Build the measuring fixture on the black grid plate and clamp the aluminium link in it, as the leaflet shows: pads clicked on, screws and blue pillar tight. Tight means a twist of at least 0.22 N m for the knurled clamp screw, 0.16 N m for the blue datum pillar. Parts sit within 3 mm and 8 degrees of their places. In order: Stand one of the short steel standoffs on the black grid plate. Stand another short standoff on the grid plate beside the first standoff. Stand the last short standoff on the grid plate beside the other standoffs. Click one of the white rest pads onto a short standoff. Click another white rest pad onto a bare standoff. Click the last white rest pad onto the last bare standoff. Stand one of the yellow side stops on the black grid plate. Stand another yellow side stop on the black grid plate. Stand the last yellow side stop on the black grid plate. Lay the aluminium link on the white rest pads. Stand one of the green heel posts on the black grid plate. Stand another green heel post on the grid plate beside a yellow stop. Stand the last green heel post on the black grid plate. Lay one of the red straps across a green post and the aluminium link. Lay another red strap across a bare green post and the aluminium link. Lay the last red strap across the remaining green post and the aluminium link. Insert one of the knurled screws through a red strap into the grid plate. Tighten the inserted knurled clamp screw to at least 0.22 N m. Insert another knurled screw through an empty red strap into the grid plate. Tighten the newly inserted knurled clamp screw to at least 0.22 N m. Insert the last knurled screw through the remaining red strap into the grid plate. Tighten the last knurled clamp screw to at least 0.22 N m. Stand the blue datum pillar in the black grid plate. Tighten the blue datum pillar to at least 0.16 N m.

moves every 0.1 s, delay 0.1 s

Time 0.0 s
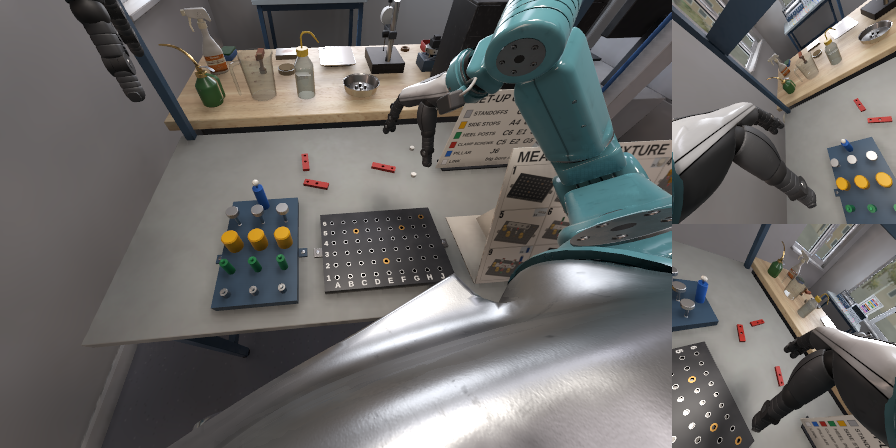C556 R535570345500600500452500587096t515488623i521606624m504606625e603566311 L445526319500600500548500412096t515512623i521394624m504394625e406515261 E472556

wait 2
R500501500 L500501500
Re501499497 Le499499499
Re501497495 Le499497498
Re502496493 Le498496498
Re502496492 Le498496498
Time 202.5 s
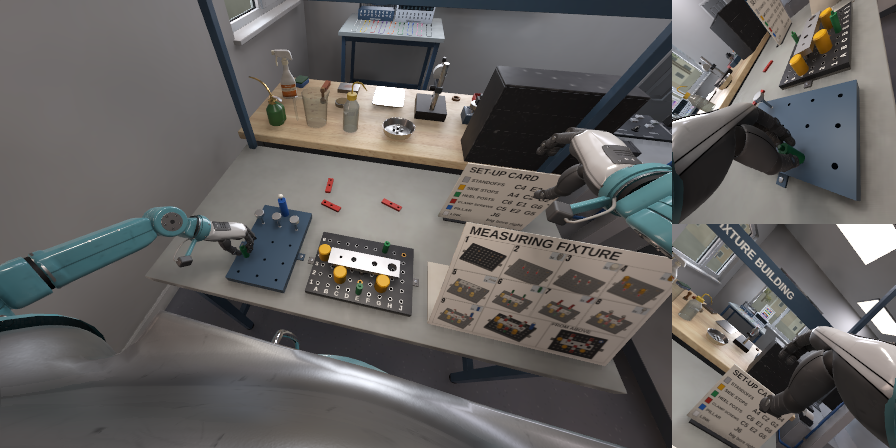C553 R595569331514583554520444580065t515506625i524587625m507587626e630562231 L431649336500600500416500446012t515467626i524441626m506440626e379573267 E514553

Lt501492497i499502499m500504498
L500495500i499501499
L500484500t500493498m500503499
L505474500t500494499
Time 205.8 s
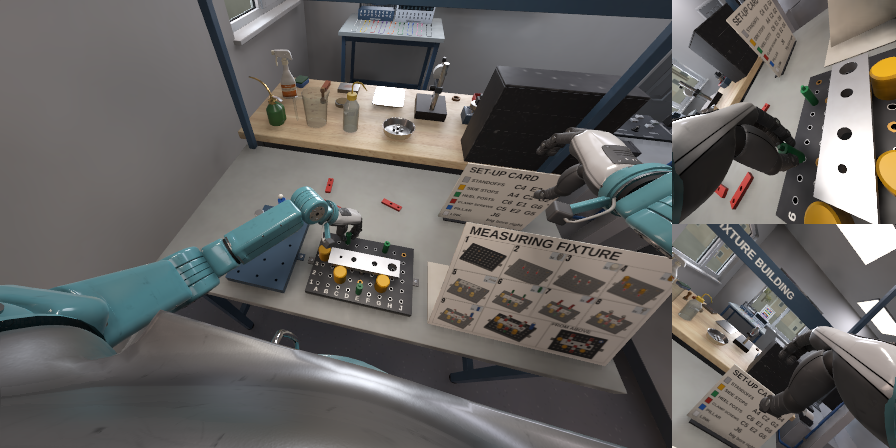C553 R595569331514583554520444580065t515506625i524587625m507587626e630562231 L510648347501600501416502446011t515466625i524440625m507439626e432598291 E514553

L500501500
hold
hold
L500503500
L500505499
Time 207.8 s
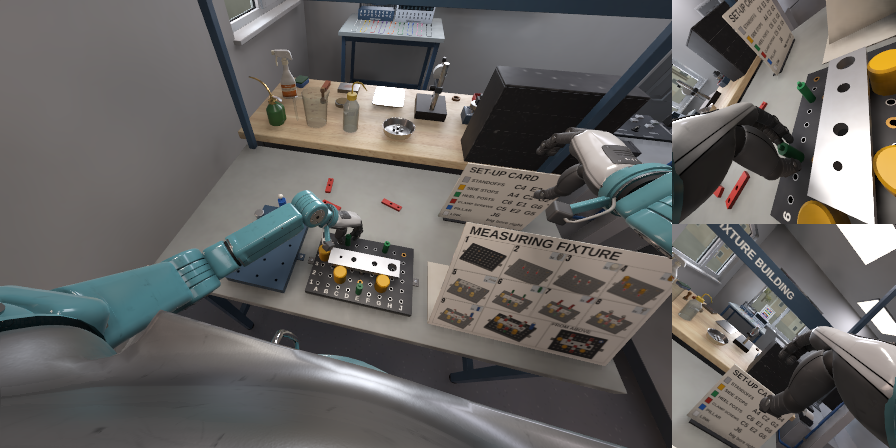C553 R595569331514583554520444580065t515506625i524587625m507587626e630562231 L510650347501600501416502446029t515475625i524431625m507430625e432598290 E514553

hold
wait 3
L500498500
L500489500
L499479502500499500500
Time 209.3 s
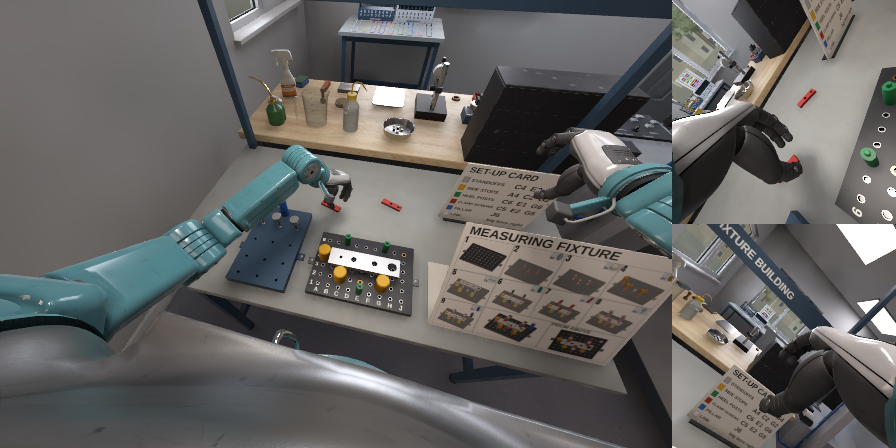C553 R595569331514583554520444580065t515506625i524586625m507587626e630562231 L501630372501600500435500424034t515478624i524429626m507428626e436589301 E514553

L492491521500492500500
hold
L500499501
hold
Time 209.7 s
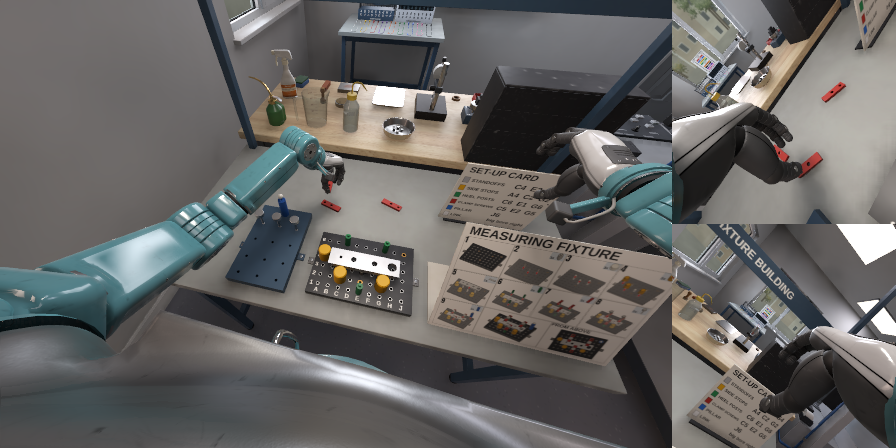C553 R595569331514583554520444580065t515506625i524587625m507587626e630562231 L497626381500600499445500416034t515478624i524429626m507428626e439585305 E514553

B501500500
B509500503
L500501500 B521501507
B530502510
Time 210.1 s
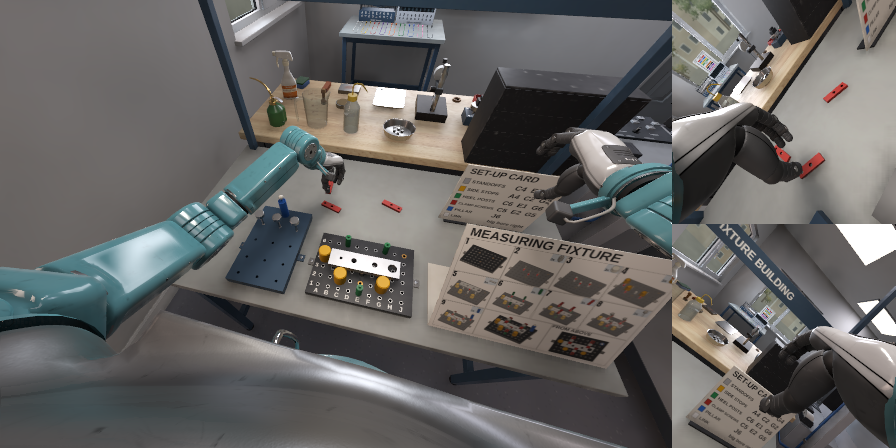C553 R595568331514582555520443580065t515506625i524586625m507587626e631562232 L497625382500600500445500416034t515478624i524429626m507428626e439585307 E514553

B527502509
hold
hold
hold
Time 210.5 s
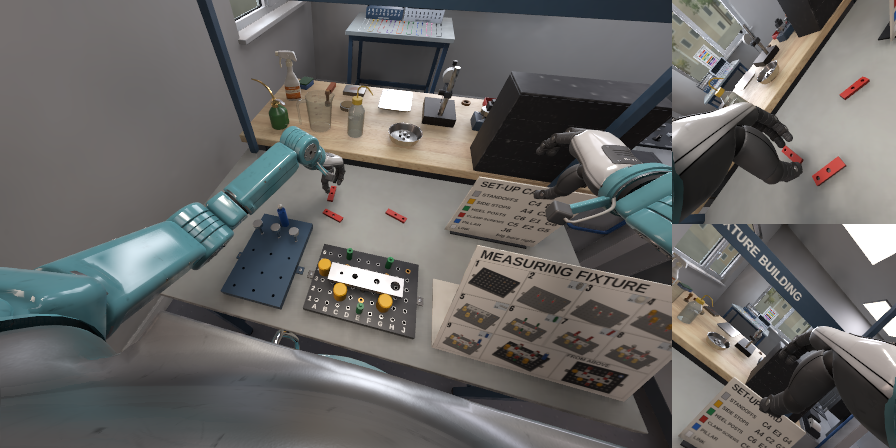C553 R595569331514583554520444580065t515506625i524587625m507587626e630562230 L497626381500600500445500416034t515478624i524429626m507428626e439585305 E514553

hold
hold
hold
hold
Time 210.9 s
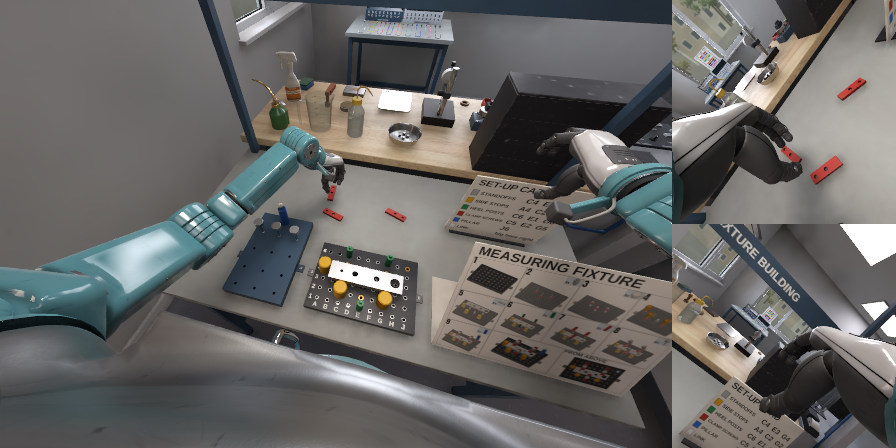C554 R595569331514583554520444580065t515506625i524587625m507587626e630562230 L497626381500600500445500416034t515478624i524429626m507428626e439585305 E514553

hold
hold
hold
L500515500
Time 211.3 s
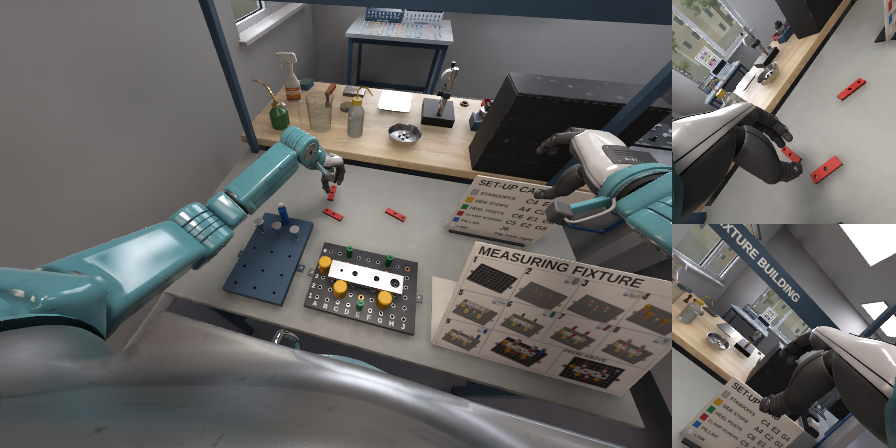C553 R595569331514583554520444580065t515506625i524587625m507587626e630562231 L497626381500600500445500416034t515478624i524429626m507428626e439585305 E514553

L500530500
L500541500
L501544501
L500542501
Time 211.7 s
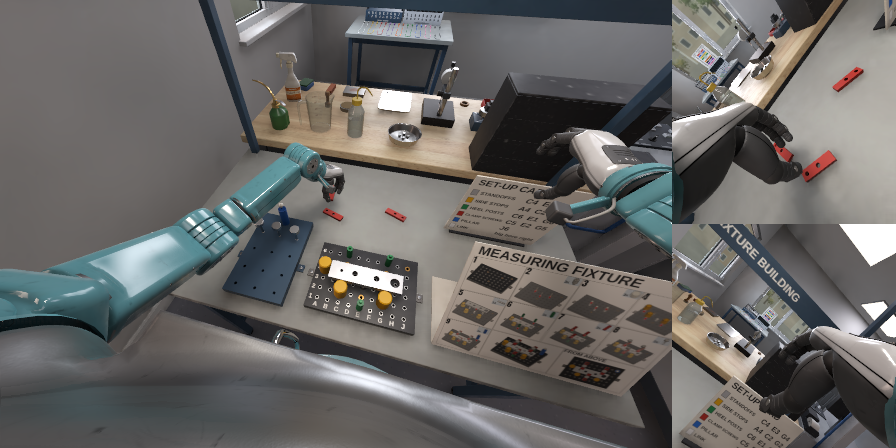C553 R595569331514583554520444580065t515506625i524587625m507587626e630562231 L497642382500600499445500416034t515478624i524429626m507428626e442588303 E514553

L501536500
L500527500
L500519500
L500510501
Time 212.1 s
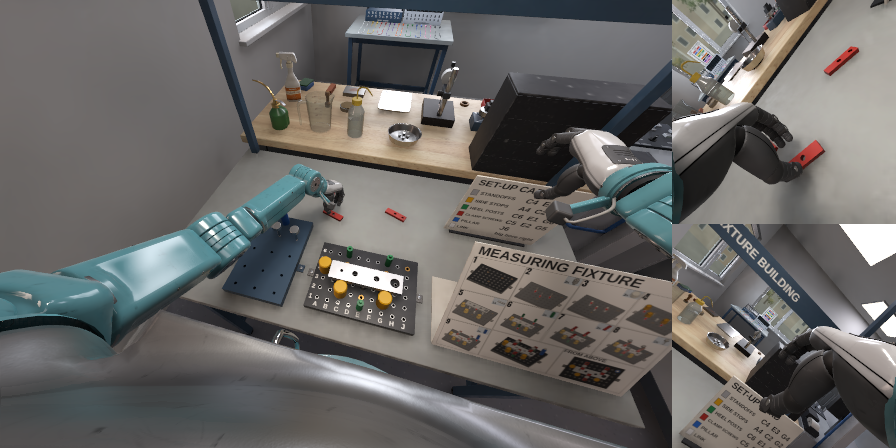C553 R595569331514583554520444580065t515506625i524587625m507587626e630562231 L497654382500600500445500416034t515478624i524429626m507428626e447588303 E514553

L500504500
hold
L500500500
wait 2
L500508500500499500500
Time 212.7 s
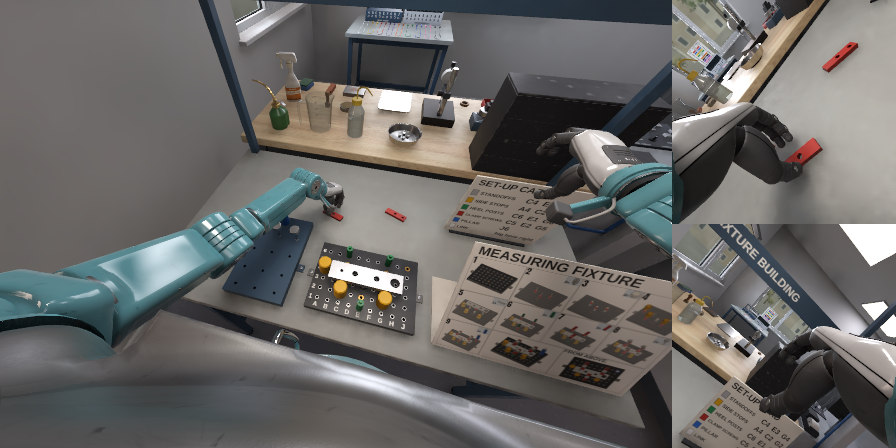C553 R595569331514583554520444580065t515506625i524587625m507587626e630562231 L497655382500600500445500416034t515478624i524429626m507428626e448588303 E514553

L500515499
L500515499
L500511500
L500506500
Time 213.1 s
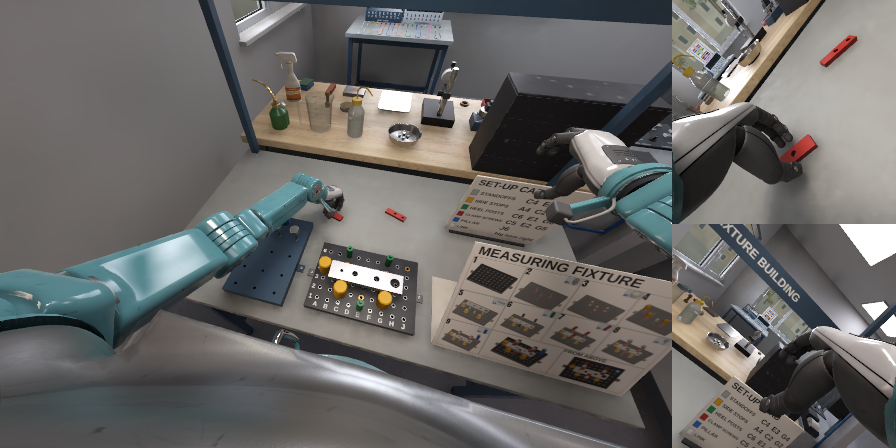C553 R595569331514583554520444580065t515506625i524587625m507587626e630562231 L497660382500600500446500416034t515478624i524429626m507428626e451587303 E514553

L500503499
hold
L500501500
hold
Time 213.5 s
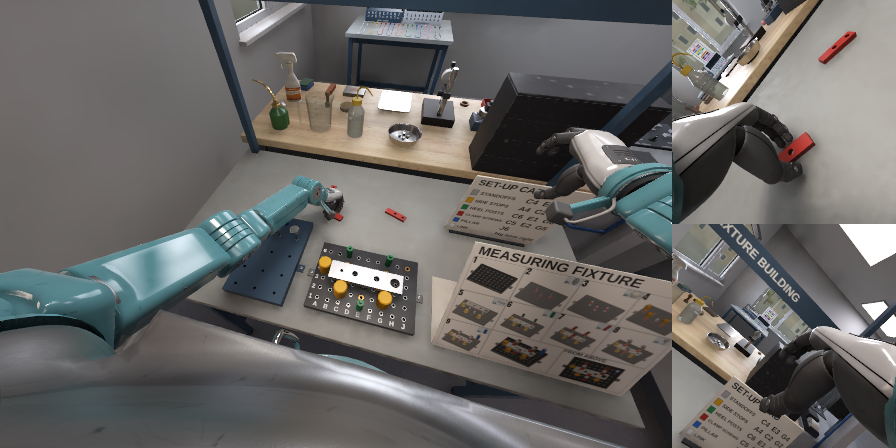C553 R595569331514583555520444580065t515506625i524587625m507587626e630562231 L497661382500600500446500416034t515478624i524429626m507428626e452587303 E514553

Lm499500500
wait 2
L499500499
Li499499500
hold
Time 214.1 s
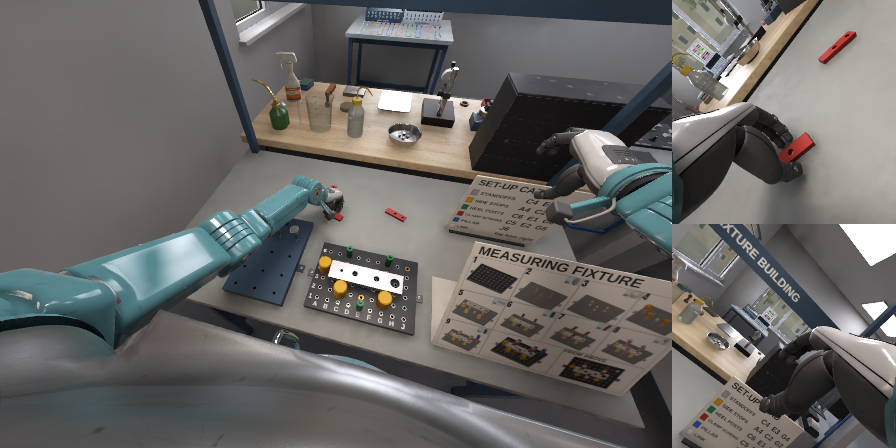C553 R595569331514583554520444580065t515506625i524587625m507587626e630562231 L497661382500600500446500416034t515478624i524429626m506429625e451588303 E514553

Lm501500499
hold
Lt500497500i500503500m500503500
Lt500495500i500505500m500504501
Li500506500
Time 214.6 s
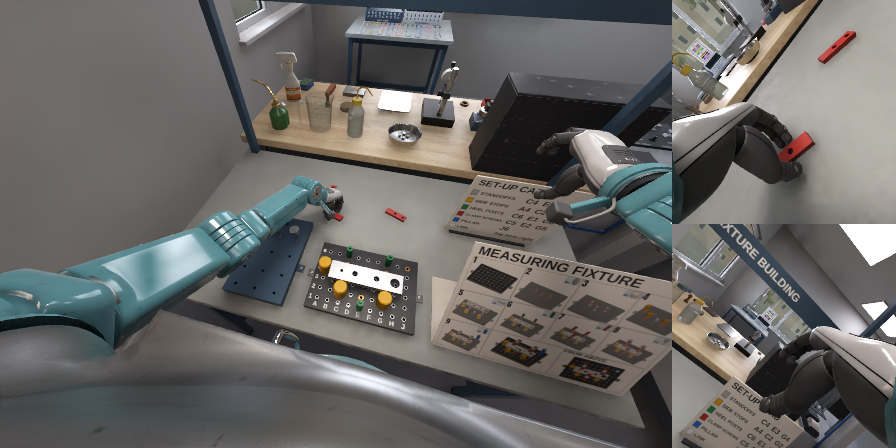C553 R595569331514583554520444580065t515506625i524587625m507587626e630562231 L497661382500600500446500416030t515475624i523431626m506431625e451588303 E514553

Lt500496500i500506500m500505500
Lt500496500i500506500m500506500
Lt500496500i500506500m500506500
Lt500499500i500506500m500506500
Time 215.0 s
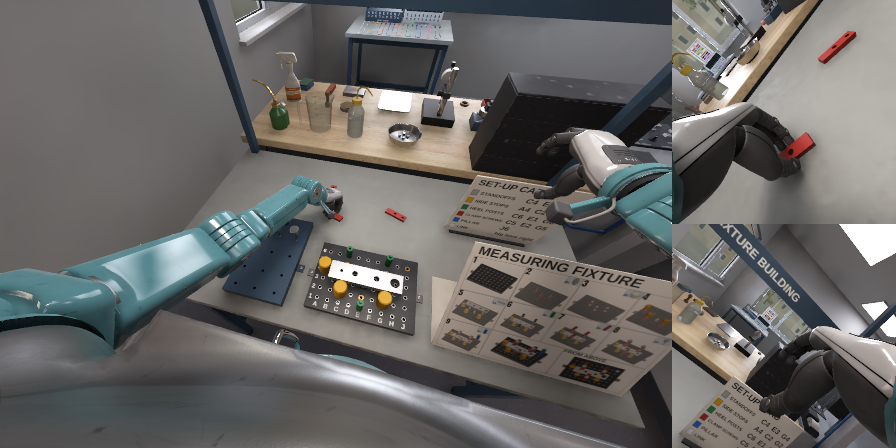C553 R595569331514583554520444580065t515506625i524587625m507587626e630562231 L497661382500600500446500416020t515472625i524437626m506437626e451587303 E514553

Lt500498499i500502499m500501499
Lt501493498i500503498m500502498
Lt501490497
L501499499i499503499m500503499
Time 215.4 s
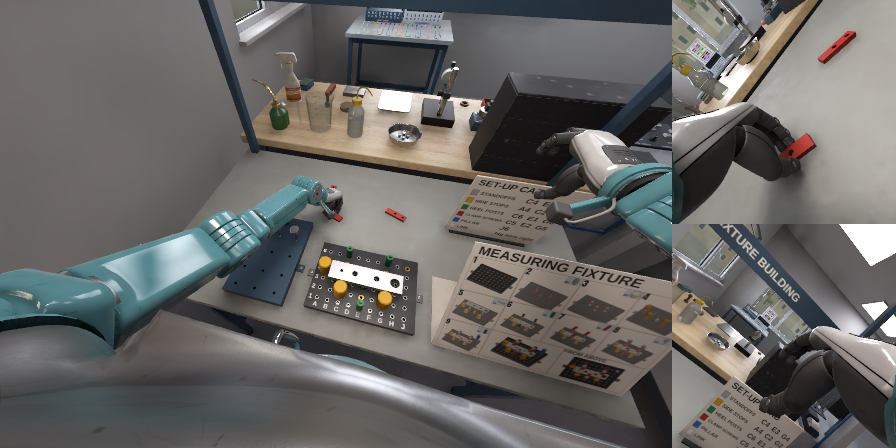C553 R595569331514583554520444580065t515506625i524587625m507587626e630562231 L497661381500600500446500416018t515471624i524438625m507437625e451587303 E514553

L505492495500503500500t501492498i499504499
L508485488500507500500
L514483479500513500500
L519486472500517500500
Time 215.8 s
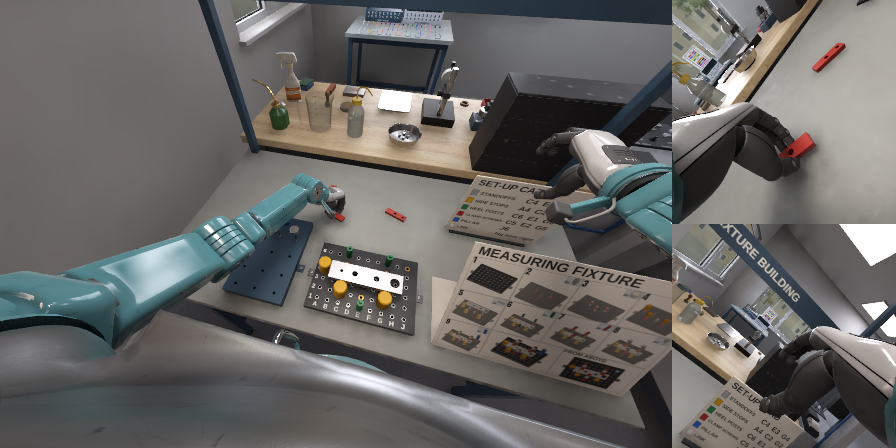C553 R595569331514583555520444580065t515506625i524587625m507587626e630562231 L501656377500600500438500422018t515471624i524438625m507437625e447591300 E514553

L522488469500519500500
L522488468500519500500
L521488468499520500500
L522488468499520500500
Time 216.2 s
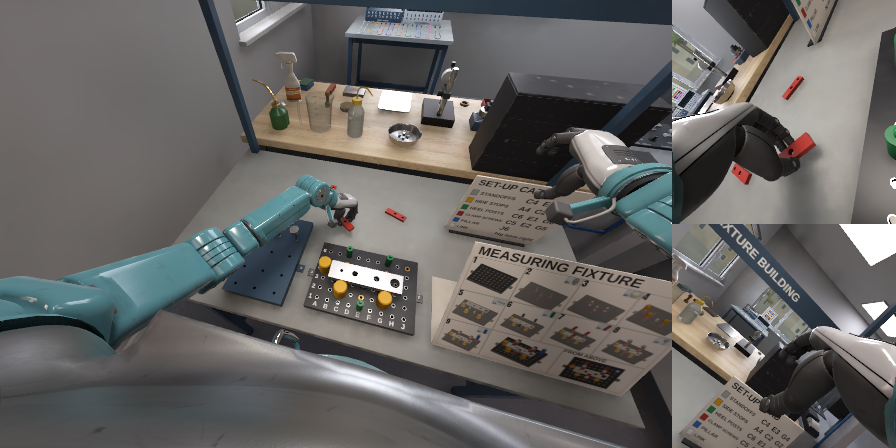C553 R595569331514583554520444580065t515506625i524587625m507587626e630562231 L509652365500600501421500439018t515471624i524438625m507437625e443593298 E514553

L522488468499520500500
L522488468500519500500
L522488468500519499500
L522488468499519499500
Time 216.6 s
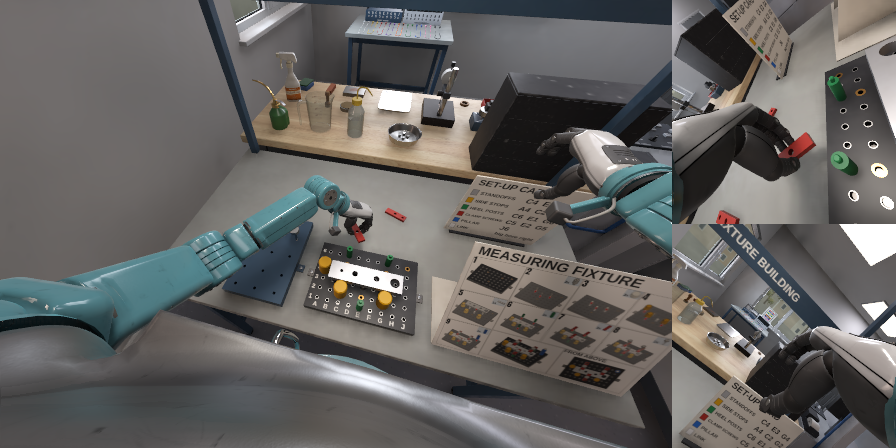C553 R595569331514583554520444580065t515506625i524587625m507587626e630562231 L519646350500600501406500467018t515471624i524438625m507437625e443594297 E514553

L522488469499520500500
L522487469499520500500
L522488468499519500500
L522488469500519500500
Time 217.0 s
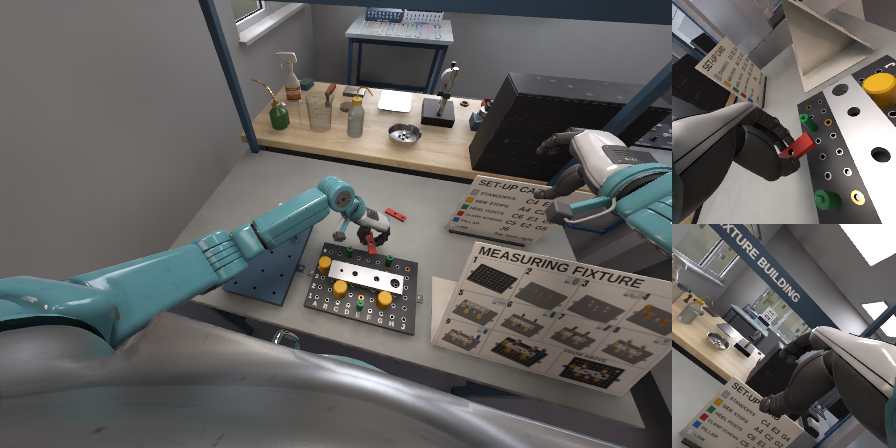C553 R595569331514583554520444580065t515506625i524587625m507587626e630562231 L528642338500600500400500492018t515471624i524438625m507437625e445594297 E514553

L522488469500519500500
L521490470500519500500
L515500477499514500500
L509511486499508500500
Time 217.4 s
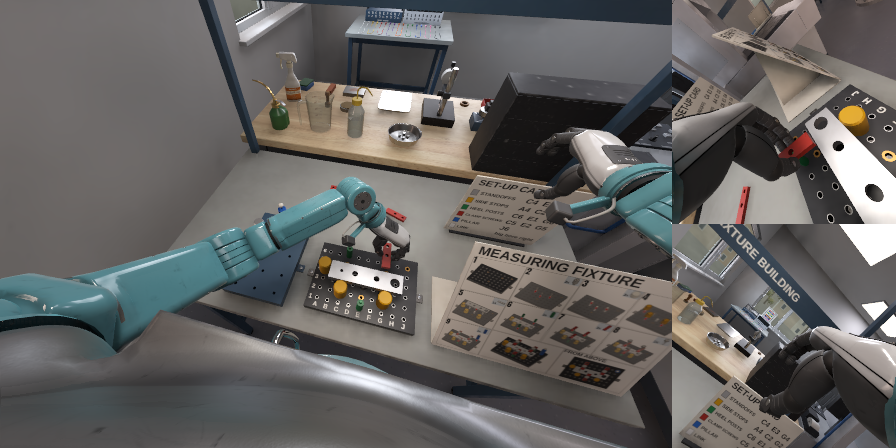C553 R595569331514583554520444580065t515506625i524587625m507587626e630562231 L537638324500600500402500521018t515471624i524438625m507437625e452592298 E514553

L504511494499504500500
L502505498
hold
hold
